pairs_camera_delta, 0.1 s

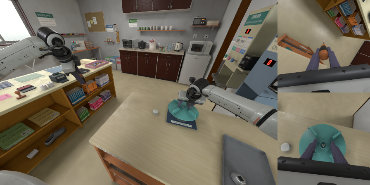R 313 91 640, 16 45 88, 95 18 -26, 53. L -354 -81 574, -10 47 88, -37 -84 40, 28. Base. Camera 532, 0 -83 -56

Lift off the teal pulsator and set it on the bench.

R: position x=+0 y=-4 z=-3 rotation rx=+0.0 ry=+0.0 rz=+0.0 grip=-10 | L: position x=+0 y=+0 z=+0 rotation rx=+0.1 ry=+0.0 rz=+0.0 grip=-10 | base forward=+0 left=+0 turn_left=+0.0
